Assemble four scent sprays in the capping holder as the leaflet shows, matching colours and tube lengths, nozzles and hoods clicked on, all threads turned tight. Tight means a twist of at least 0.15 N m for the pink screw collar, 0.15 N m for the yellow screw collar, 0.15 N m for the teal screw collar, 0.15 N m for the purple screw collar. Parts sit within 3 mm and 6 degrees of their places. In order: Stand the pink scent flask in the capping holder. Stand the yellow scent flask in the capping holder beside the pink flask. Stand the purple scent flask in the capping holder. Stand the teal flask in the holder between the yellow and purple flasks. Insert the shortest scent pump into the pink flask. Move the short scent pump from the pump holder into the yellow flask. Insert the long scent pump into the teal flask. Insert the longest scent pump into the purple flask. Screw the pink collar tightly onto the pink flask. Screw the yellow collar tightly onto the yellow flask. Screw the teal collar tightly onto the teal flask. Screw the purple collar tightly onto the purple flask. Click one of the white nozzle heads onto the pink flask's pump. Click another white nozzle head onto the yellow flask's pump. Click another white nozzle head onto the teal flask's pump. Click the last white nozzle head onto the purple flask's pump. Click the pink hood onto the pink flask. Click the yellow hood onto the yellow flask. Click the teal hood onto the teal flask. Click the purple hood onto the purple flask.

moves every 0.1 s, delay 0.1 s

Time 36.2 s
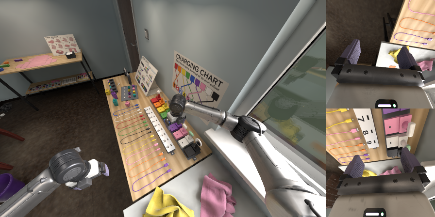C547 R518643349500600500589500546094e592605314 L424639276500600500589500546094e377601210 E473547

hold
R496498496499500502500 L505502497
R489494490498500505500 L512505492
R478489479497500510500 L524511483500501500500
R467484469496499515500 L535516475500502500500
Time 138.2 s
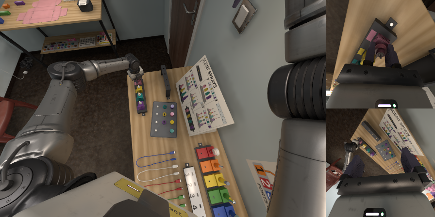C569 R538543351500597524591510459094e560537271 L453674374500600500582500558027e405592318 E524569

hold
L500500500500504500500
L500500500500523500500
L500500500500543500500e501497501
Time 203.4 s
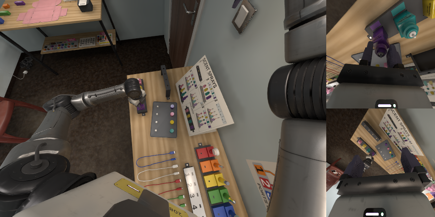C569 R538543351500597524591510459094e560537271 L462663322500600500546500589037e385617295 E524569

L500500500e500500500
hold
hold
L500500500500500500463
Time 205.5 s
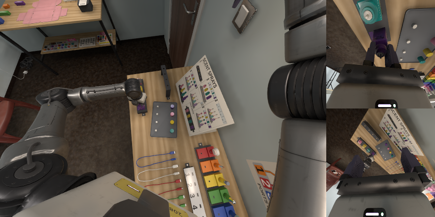C569 R538543351500597524591510459094e560537271 L462663322500600500593500464027e384609300 E524569

L500500499500555499500
L501500500500555499500
L501501500499555500500
L501501499499555500500e501489506
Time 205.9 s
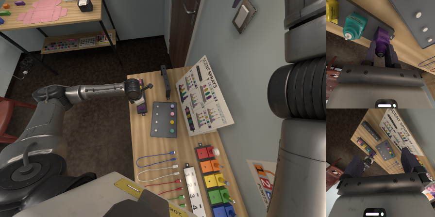C569 R538543351500597524591510459094e560537271 L462663322500600501541500409027e383606302 E524569

L500501499500555500500
L500501499500555500500
L500500499500555500500
L500500499499555500500
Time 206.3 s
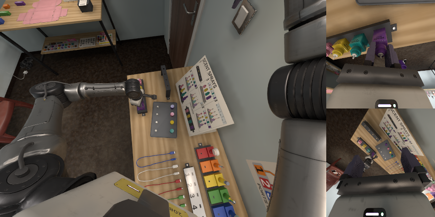C569 R538543351500597524591510459094e561537271 L462664322500600500473500404027e384602304 E524569

L500501499499551500510
L500500500500533500500
L500500499500513500500
hold
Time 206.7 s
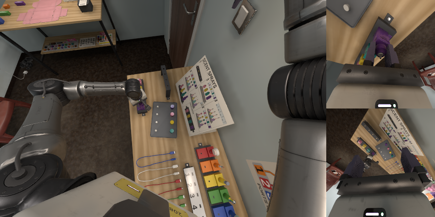C569 R538543351500597524591510459094e561537271 L462664322500600500414500449027e384600305 E524569

L500500500
hold
L500500501500496500500
L500500500500479500500
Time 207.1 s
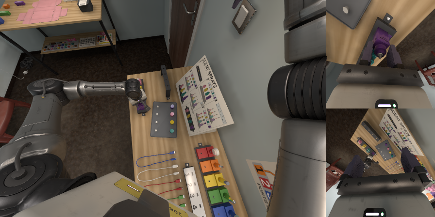C569 R538543351500597524591510459094e560537271 L462664322500600500413500451037e384600305 E524569

L500500500500461500500
L500500499500450500500
L500500500500448500500e500505498
L500500500500448500500
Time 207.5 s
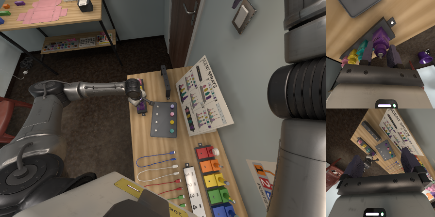C569 R538543351500597524591510459094e561537271 L462664322500600500437500422037e384602304 E524569

L500500501500448500500
L500500500500447500500
L500500500500447500500
L500500500500448500500
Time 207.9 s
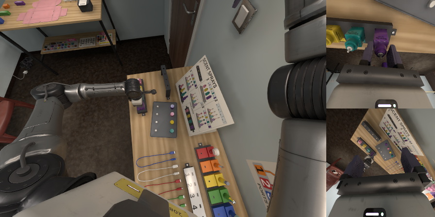C569 R538543351500597524591510459094e560537271 L462663322500600500507500400037e383604303 E524569

L500500500500448500500
L500500500500448500500
L500500500500448500500e500506496
L500500500500448500500
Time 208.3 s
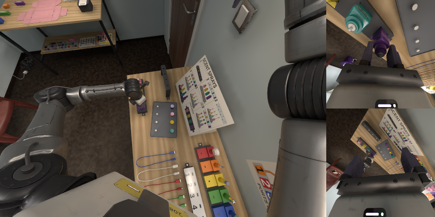C569 R538543351500597524591510459094e560537271 L462663322500600500579500439037e384608301 E524569

L500500500500451500500
L500500500500469500500
L500500499500488500500
L500500500
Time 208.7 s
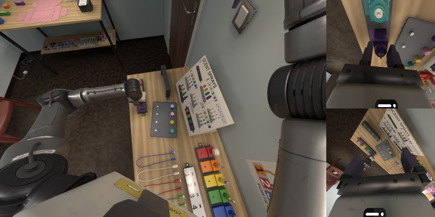C569 R538543351500597524591510459094e560537271 L462663322500600500600500498037e384611299 E524569

hold
L500500500500500500464
hold
hold
hold
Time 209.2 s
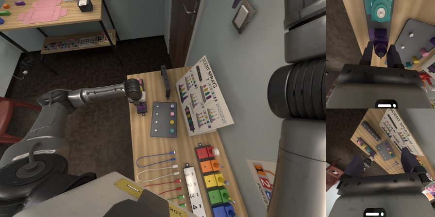C569 R538543351500597524591510459094e560537271 L462663322500600500600500500037e384611299 E524569

hold
hold
L500500500500504500500
L500500500500522500500
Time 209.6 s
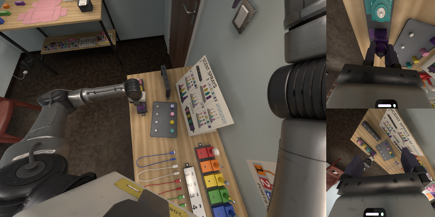C569 R538543351500597524591510459094e560537271 L462663322500600500600500500027e384611299 E524569

L500500500500542500500
L500500500500553500500
L501500500500555500500
L501500500500555500500
